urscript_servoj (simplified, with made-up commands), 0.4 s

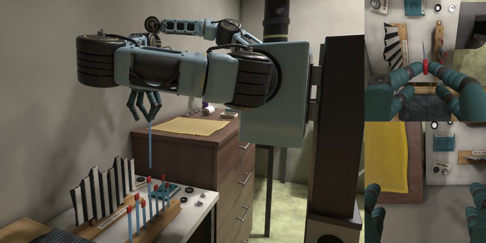R joints 130 24 -126 60 -51 94 116, 564 -217 394, 0 0 -100, 0 100 0, 112, tips 19 -66 131, 19 66 131, -19 66 131, -19 -66 131. L joints 99 28 -83 102 100 -99 75, 427 55 296, 0 0 -100, -100 1 0, 3, tips 19 10 131, 19 -9 131, -19 -23 131, -19 22 131. Torso joints 733. Base. Camera -53 731 449, 45 -87 -21, -89 -46 -2
right: servoj([2.2651, 0.4248, -2.2029, 1.0542, -0.8935, 1.6485, 2.0238])
right: rq_move(0)
right: set_thumb([0.019, -0.066, 0.131])
right: set_index([0.019, 0.066, 0.131])
right: set_middle([-0.019, 0.066, 0.131])
right: set_ring([-0.019, -0.066, 0.131])
left: servoj([1.7241, 0.4846, -1.4453, 1.7799, 1.7454, -1.7309, 1.3123])
left: rq_move(249)
left: set_thumb([0.019, 0.010, 0.131])
left: set_index([0.019, -0.009, 0.131])
left: set_middle([-0.019, -0.023, 0.131])
left: set_ring([-0.019, 0.022, 0.131])
set_torso([0.733])
set_base([0.000, 0.000, 0.0000])

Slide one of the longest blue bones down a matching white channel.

left: servoj([1.7903, 0.3870, -1.4238, 1.3195, 1.7119, -1.8397, 0.9607])
left: rq_move(255)
left: set_thumb([0.019, 0.007, 0.130])
left: set_index([0.019, -0.006, 0.130])
set_base([0.000, 0.000, 0.0001])
